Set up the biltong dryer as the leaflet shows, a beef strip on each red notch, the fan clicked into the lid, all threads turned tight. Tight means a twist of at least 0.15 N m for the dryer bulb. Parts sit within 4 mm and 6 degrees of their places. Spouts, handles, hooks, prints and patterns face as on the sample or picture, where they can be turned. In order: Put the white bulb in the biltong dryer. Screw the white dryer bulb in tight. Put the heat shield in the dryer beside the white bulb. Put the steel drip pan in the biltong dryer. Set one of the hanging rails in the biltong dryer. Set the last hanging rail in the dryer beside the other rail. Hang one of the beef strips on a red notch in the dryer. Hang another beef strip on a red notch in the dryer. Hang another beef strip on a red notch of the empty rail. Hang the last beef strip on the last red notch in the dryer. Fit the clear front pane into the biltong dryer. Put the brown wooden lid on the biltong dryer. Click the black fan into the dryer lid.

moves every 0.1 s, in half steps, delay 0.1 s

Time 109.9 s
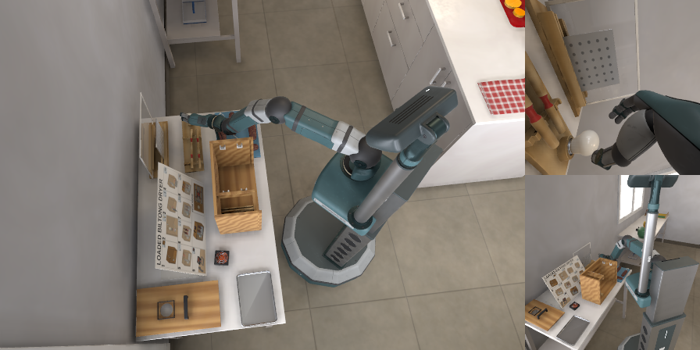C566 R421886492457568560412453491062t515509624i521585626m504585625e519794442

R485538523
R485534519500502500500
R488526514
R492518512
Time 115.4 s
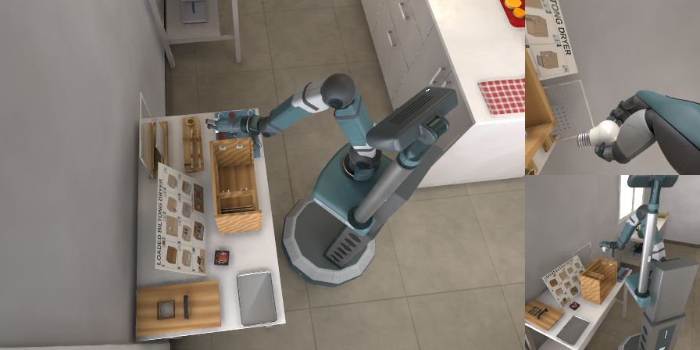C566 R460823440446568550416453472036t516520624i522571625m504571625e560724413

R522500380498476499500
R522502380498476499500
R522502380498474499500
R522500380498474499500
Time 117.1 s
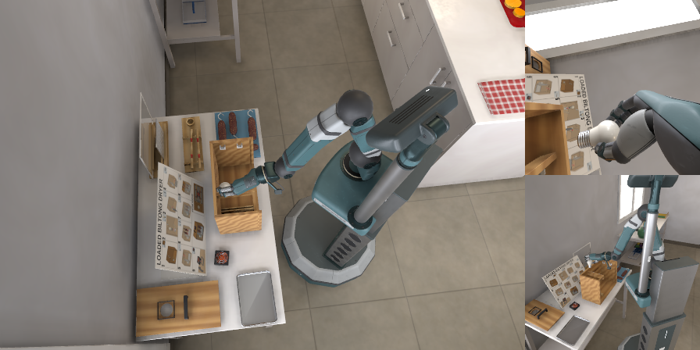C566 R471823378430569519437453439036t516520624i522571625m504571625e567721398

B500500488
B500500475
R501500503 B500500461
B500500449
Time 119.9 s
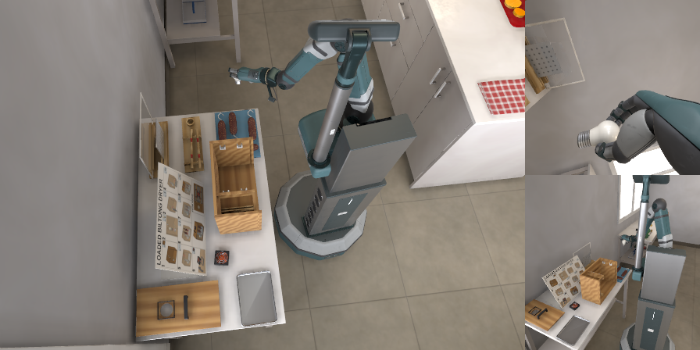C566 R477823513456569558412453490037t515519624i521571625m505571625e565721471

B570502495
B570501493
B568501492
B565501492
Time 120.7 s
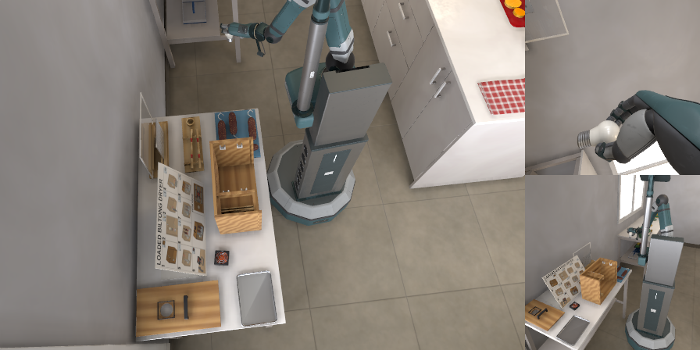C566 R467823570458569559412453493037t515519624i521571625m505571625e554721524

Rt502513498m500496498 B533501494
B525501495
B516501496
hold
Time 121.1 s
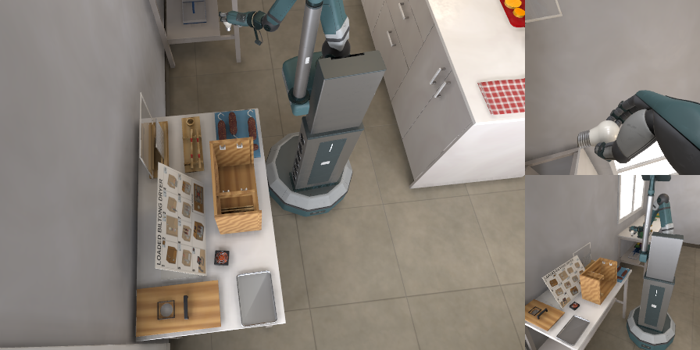C566 R466823581459569560412453494036t516519624i521571625m505571625e552721534

B501501504
B500501515
B500501528
R499500502 B500501538
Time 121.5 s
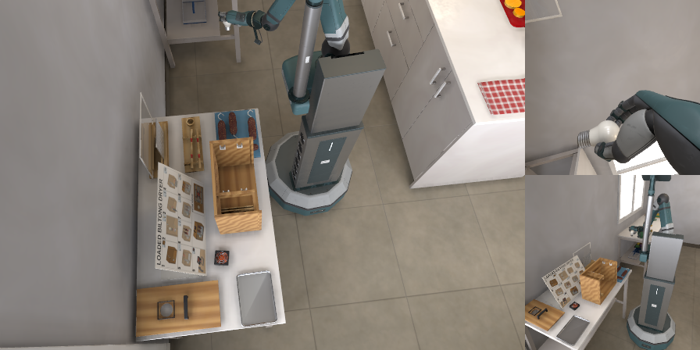C566 R464823580457569559412453492036t516519624i521571625m505571625e552721536

B500501547
R499500497 B500501555
B500501562
B500501568
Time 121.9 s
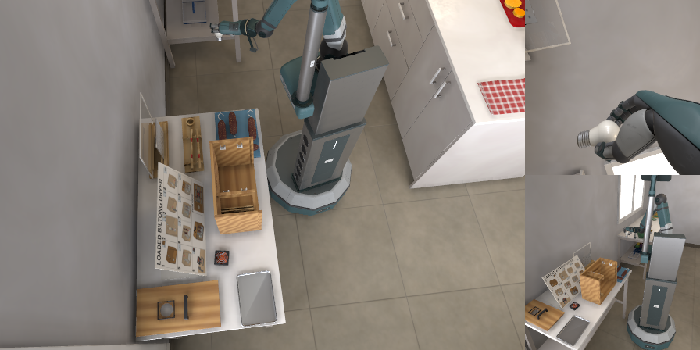C566 R454823559448569551415453477036t516519624i521571625m505571625e547721530

R501498498 B500501574
B499501577
B499501580
R500500500500500500500 B499501581
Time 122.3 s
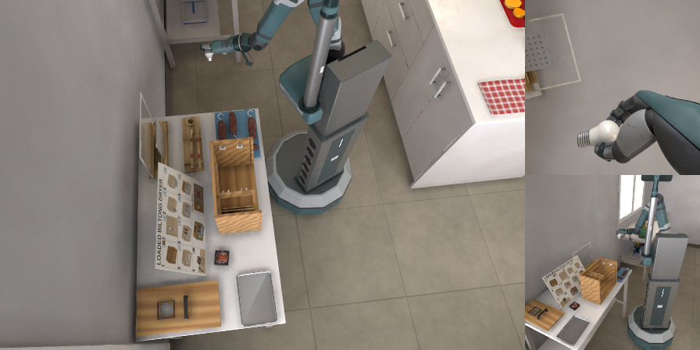C566 R445823529438569538422453459036t516519624i521571625m505571625e543721522

B500501581
B500501579
B499501576
B499501571
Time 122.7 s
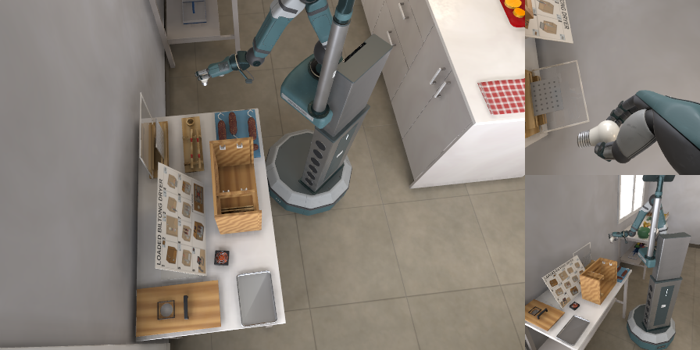C566 R444823500432569524433453443036t516519624i521571625m505571625e541721515

Rt500513498m500497500 B499501565
B499501558
B499501549
B499501540
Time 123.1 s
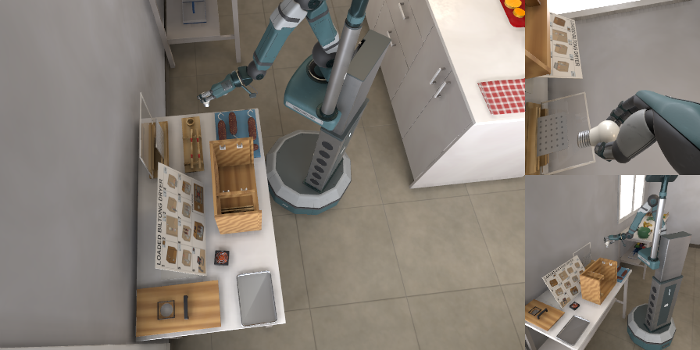C566 R448823473428569510446453431037t516519624i521571625m505571625e541721506

B499501530
R499500502 B499501520
B500501510
R501500503
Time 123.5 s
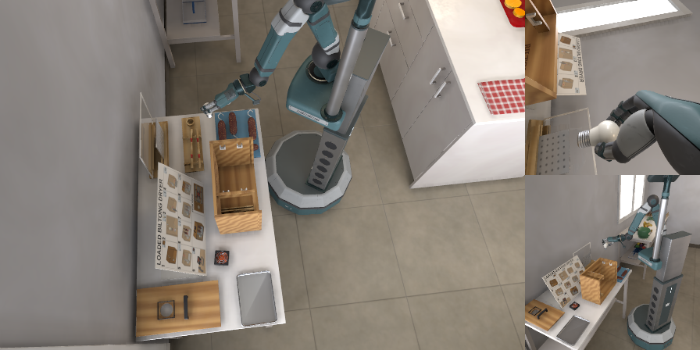C566 R451823464428569505450453427037t516519624i521571625m505571625e541721503

hold
hold
hold
hold
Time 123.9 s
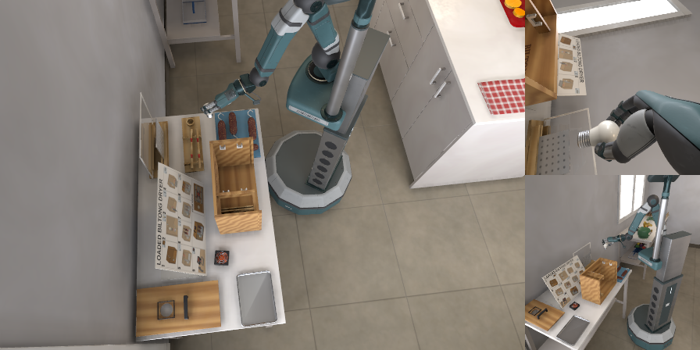C566 R451823464428569505450453428037t516519624i521571625m505571625e541721503

R510500485500496500500 B500500500
R520500466500490500500
R534502441500484500500
R546506423500480500500
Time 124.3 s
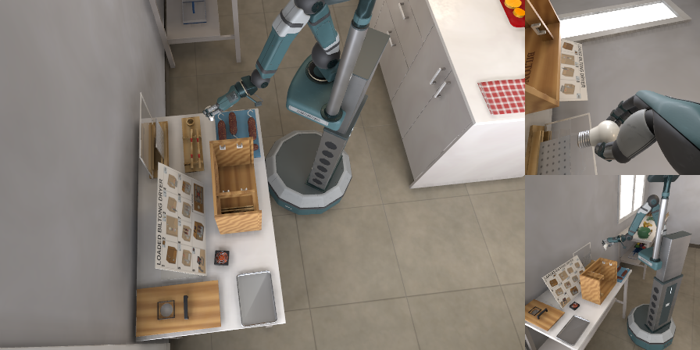C566 R454823459427569502453453425037t516519624i521571625m505571625e541721502

R556512412500476500500
R561520404500474500500
R564530403500474500500
R564540406500474500500
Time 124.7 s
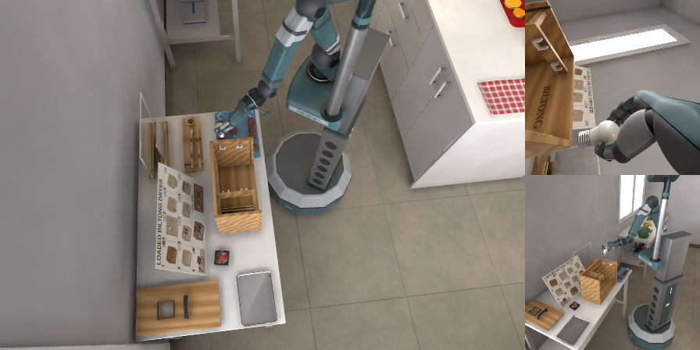C566 R465826440428569489467453418037t516519624i521571625m505571625e542722497

R566552411500474500500
R567560417500476500500
R567568424498478499500
R563574429497478501500
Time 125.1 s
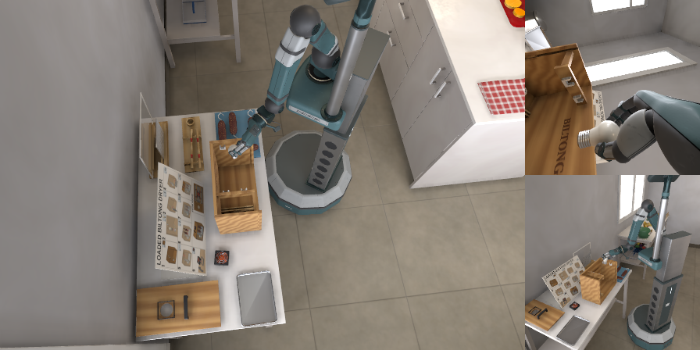C566 R480839421431569476484453413037t516519624i521571625m505571625e536730480

R563582436499480502500
R562588443500482500500
R559592450500482500500
R557594454500484500500
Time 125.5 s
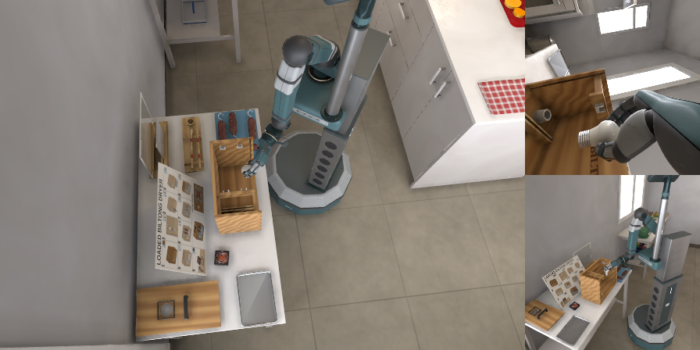C566 R493858408435568466496453412037t516519624i521571625m505571625e531746461

R557596454500484500500
R557592454500484500500
R551582459500486500500
R544570466498488499500
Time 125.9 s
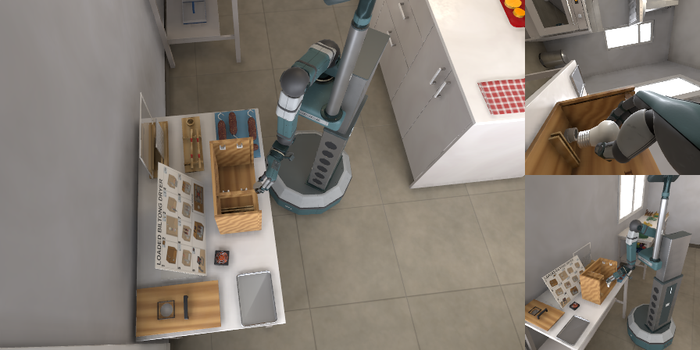C566 R504877399439568459506453412037t516519624i521571625m505571625e532764447

R533550476498492499500
R520530484500494500500
R510512492
R506504499
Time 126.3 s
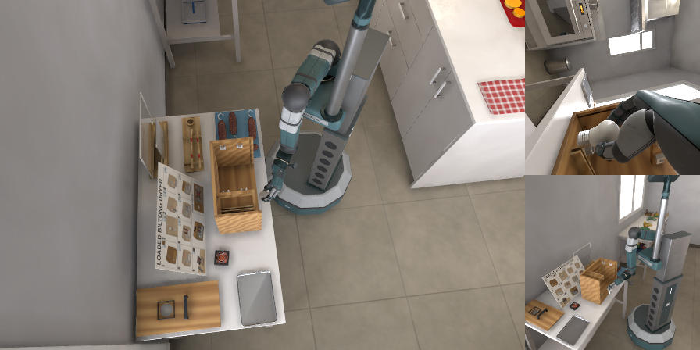C566 R508885395441568457510452413037t516519624i521571625m505571625e533772443

hold
hold
R482498488503502499500
R463498473503504499500
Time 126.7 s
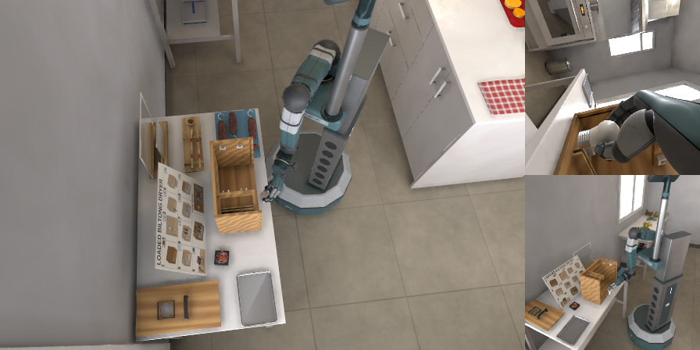C566 R507885394441568457509453412037t516519624i521571625m505571625e533772443

R449500464502506501500
R443502460501506503500
R442500457500506500500
R445500459500506500500
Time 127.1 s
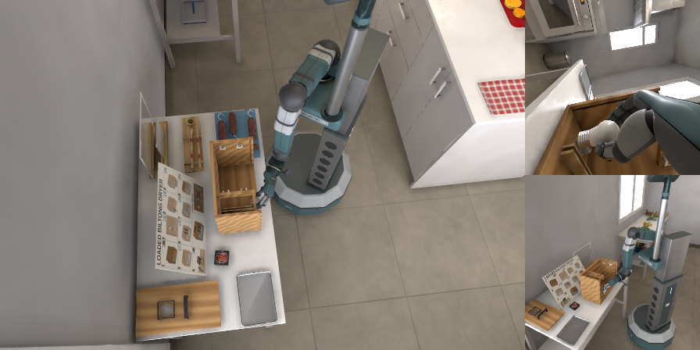C566 R496886385438568460506454411037t516519624i521571625m505571625e529773444

R458500470
R472500481500502500500
R487500491
R495498497
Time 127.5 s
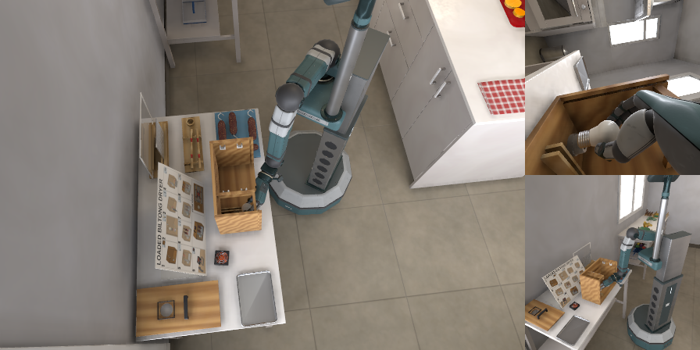C566 R489886380437568462504454411037t516519624i521571625m505571625e528775445

R500500500500500500500
hold
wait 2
R490500493
R480500487499502502500
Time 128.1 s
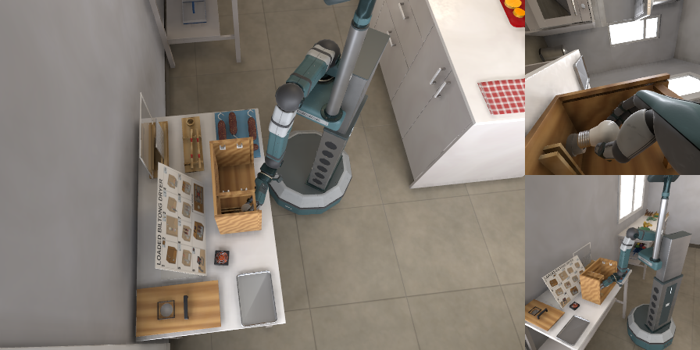C566 R489886380437568462504454411037t516519624i521571625m505571625e527775445

R475500483
R473500482499502502500
R473500482
R475500483500502500500
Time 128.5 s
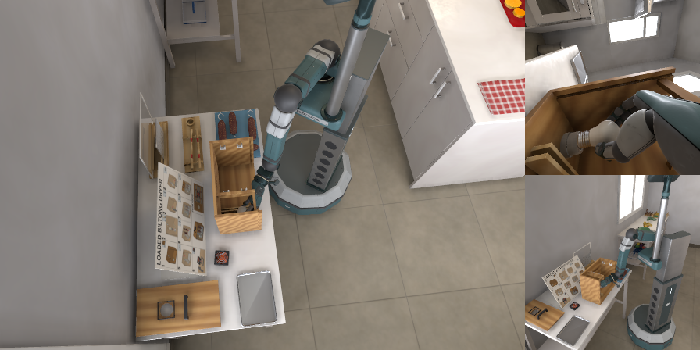C566 R483886376436567463503454411037t516519624i521571625m505571625e526777445

R482506488
R490510493
R497512498
R500512500i500492499m500496499
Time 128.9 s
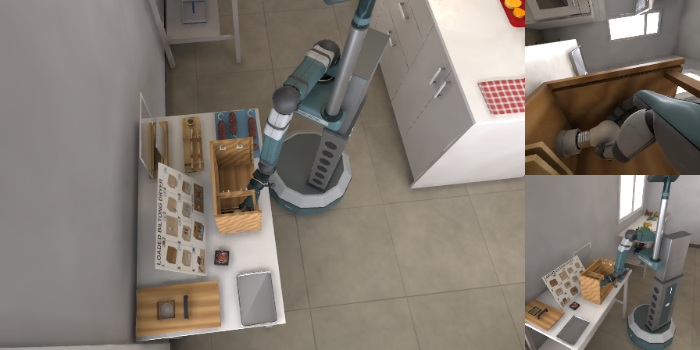C566 R480887374436567463502454411037t516519624i521571625m505571625e525779445

R500510500
hold
R498500499
hold
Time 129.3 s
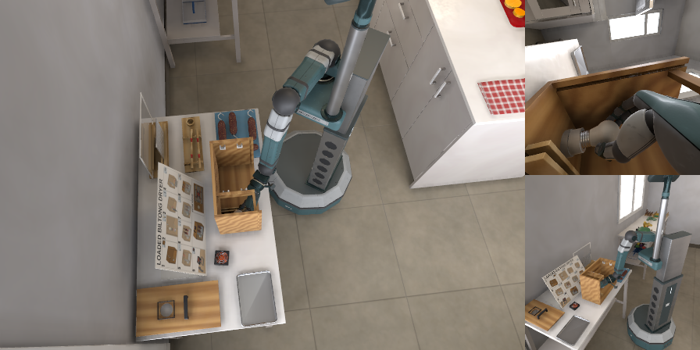C566 R480889374436567463502454411036t516519624i522571626m505571625e525781444

R498500499498500499500
R500500500498502496500
R499498502498502492500t501514497i499491498m500496498
R497498501498508477500
R496496499496514459500
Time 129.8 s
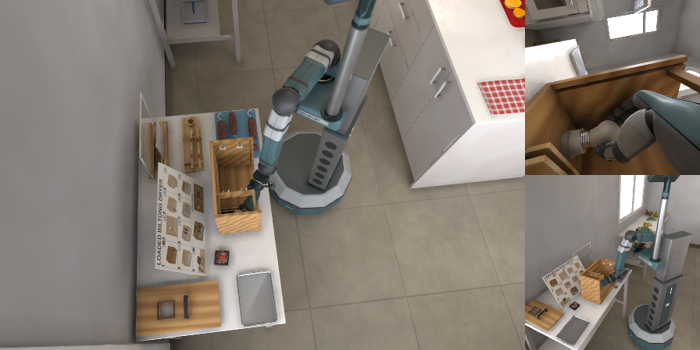C566 R480889374439570464498453412036t515520624i521571626m505571625e525779445

R493494500489522445500
R492494502481530435500
R491496503472534434500
R491498506463536437500t504514498
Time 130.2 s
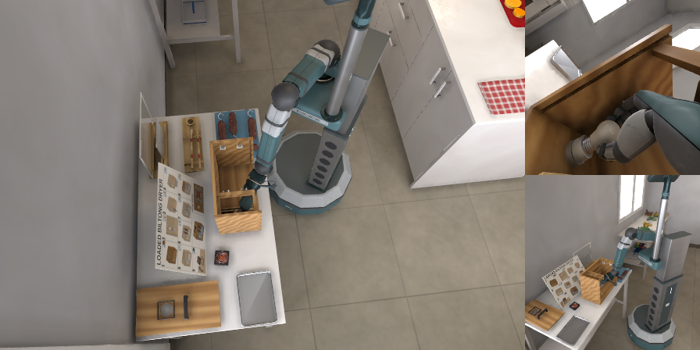C566 R480889374466587464463452421036t514520624i521571626m504571624e523775447

R493500507454536443500
R494502508446534448500
R496504509438528456500
R499508509432524465500
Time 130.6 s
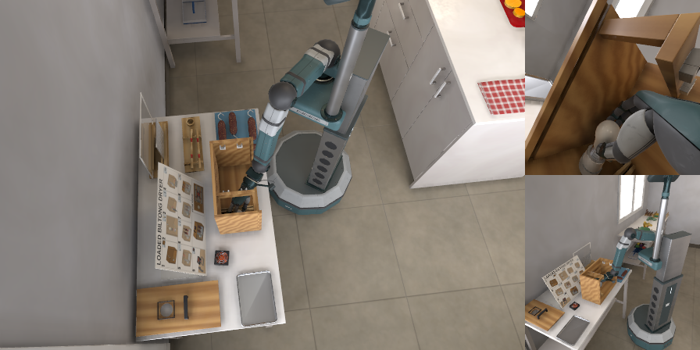C566 R479889375487582443429452447036t514520624i521571626m504571624e521778447

R499510509428518472500
R499512509426510478500
R500512507432504486500
R499510504445500493500
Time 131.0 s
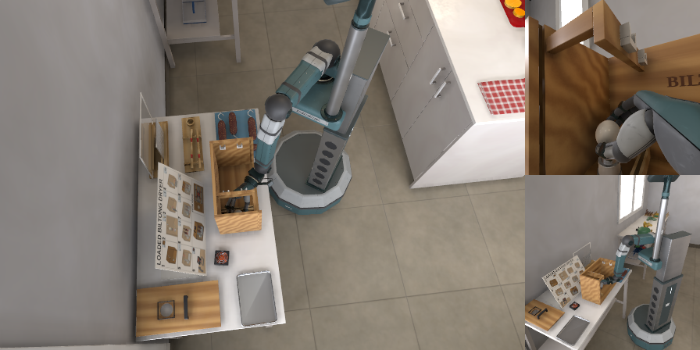C566 R479889375493546411414453483036t515520624i521571626m504571624e518795446

R499506504469500496500t504513498
hold
hold
R500500500503500502500t502510498i500491498m500496500
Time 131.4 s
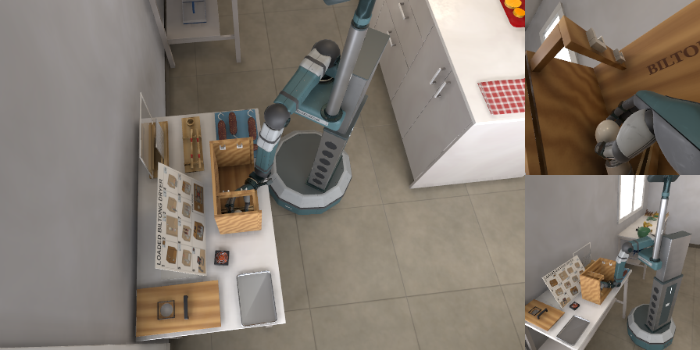C566 R479890375494523403412453495037t516520624i521572626m504572624e518808446

R500498500511500502500t501503500i500497500m500499500
R501494498531500504500t500499500i500501500m500501500
R501490496552500508500t500497500i500503500m500503500
R504488491575494521500t499497500i500504500m500504500
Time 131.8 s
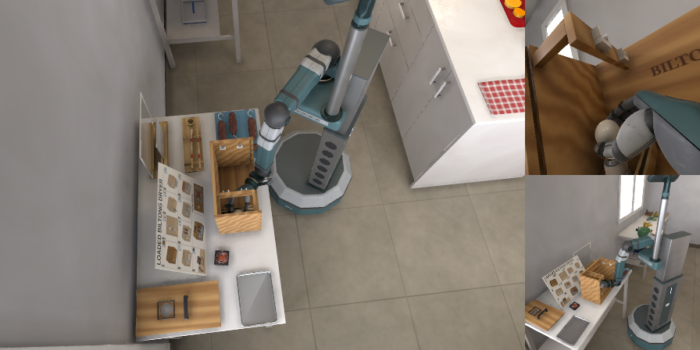C566 R479889375493538408413453487039t517519625i521573626m504573625e518797446

R503488488589484532500m500503500
R505488489590474545500i500504500m500499500
R507490490582464557500i500501499m500499500
R510494492569458570500
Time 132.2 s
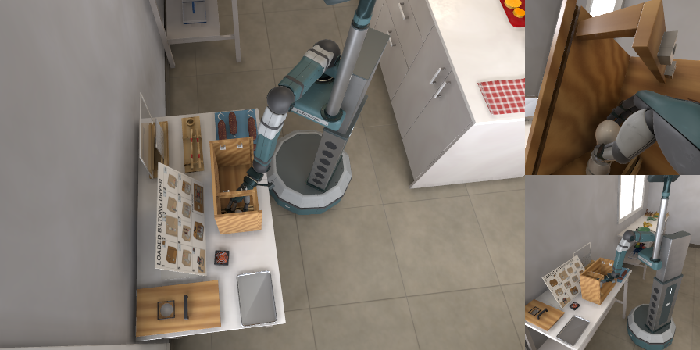C566 R479889375488578439427451452045t516517625i521577626m504576625e521780447

R511500495555454580500t499501500m500501501
R511504498538456587500i500499500
R513508499523462592500
R509510501510472583500
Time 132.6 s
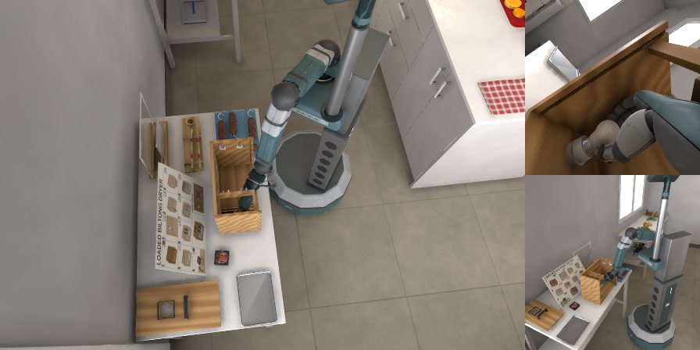C566 R480889374454582465478451415044t515517625i521577625m504576625e524776446

R506508502501484568500
R504504501498492539500
hold
R502500501
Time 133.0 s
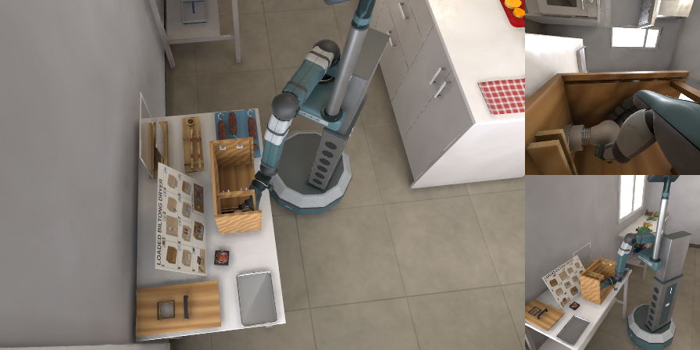C566 R480889374426553459515453413044t515517625i521576625m504576626e525787443

hold
hold
hold
R498500499501500496500t500506500i500495500m500495500
R498498499501502491500
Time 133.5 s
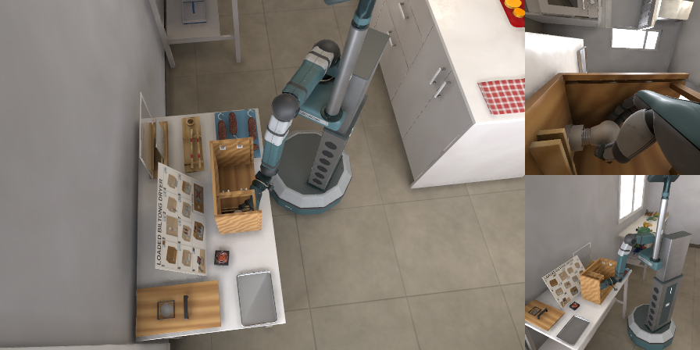C566 R480890374426554459514453413042t515518625i521576625m504575626e525787443

R497494498502506475500t500501500i500495500m500495500
R495492497501510455500t500502500i500499500m500499500
R492492497497518436500t501508498i500497499m500498499
R491492499490528424500t502515498i499495499m500497499
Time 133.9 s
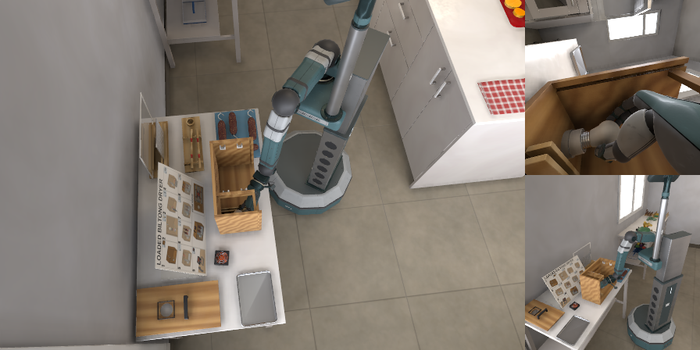C566 R480889374443574464492452413039t514518625i521572625m504572626e524779445

R490492501478534421500t503517497i499493499m500496499
R492494502467538426500i499493499m500496499
R492496504456540433500i500492498
R494500506447538439500
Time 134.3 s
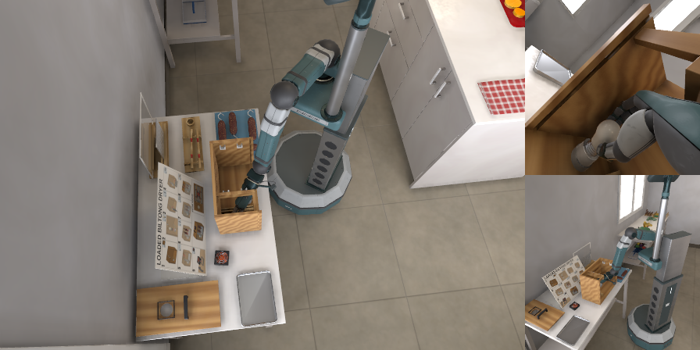C566 R479889374479587456444452433036t513520625i521571626m504571625e522776447

R496504507437534447500
R496506509427530454500t505515497
R497510508419522466500
R497512508418514475500
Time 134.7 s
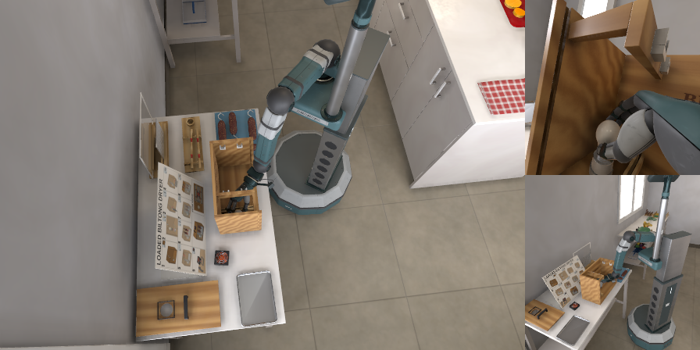C566 R479889375492566425418453467036t513520624i522571625m504572625e520783447

R498512506426506485500
R498510506441502492500
R498506506464500496500
Rt502512498i499493499
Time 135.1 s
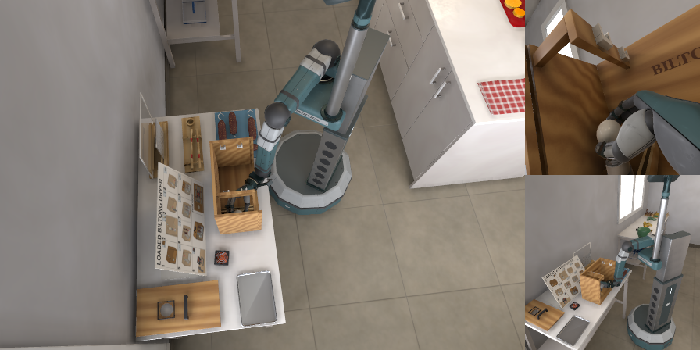C566 R479890375494525403412453493036t515521624i522572625m504573625e518805446

Rt502513498i499492499m500494499
Ri499491498
Rt502510498i499493498m500495499
R501500503503500502500t500504499i500498499m500499499
R501498503511500502500t500499500i500502500m500501500
